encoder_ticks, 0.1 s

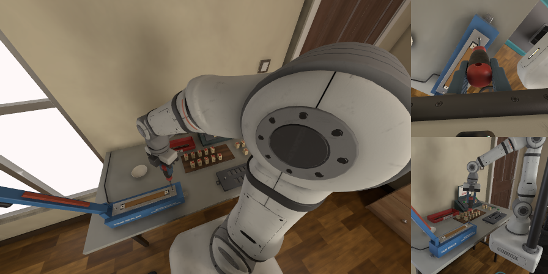R joints -29 -4 129 0 55 79, 354 165 259, 1 1 -100, -77 -64 -2, 31. Torso joints 486. Base. Camera 2 122 724, 70 -24 -67, -33 -94 0
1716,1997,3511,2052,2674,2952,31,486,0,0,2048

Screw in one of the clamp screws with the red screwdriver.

1714,1998,3513,2051,2672,3308,0,486,0,0,2048
